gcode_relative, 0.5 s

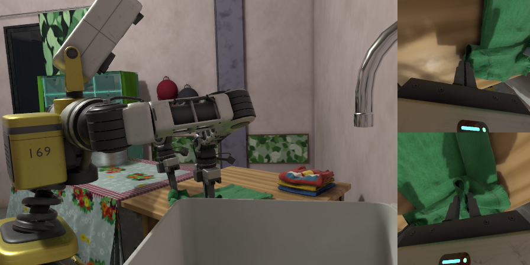R 442 -25 38, 6 3 -100, -22 -97 -4, 19. L 419 166 36, 4 -26 -96, -20 -95 25, 2. Base. Camera -187 -873 400, 57 81 -12, 81 -58 -5

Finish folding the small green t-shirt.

T1 G91 G1 X-0.4 Y7.3 Z8.0
T2 G91 G1 X0.0 Y0.0 Z0.0 A0.0 B0.0 C0.0 S0.0
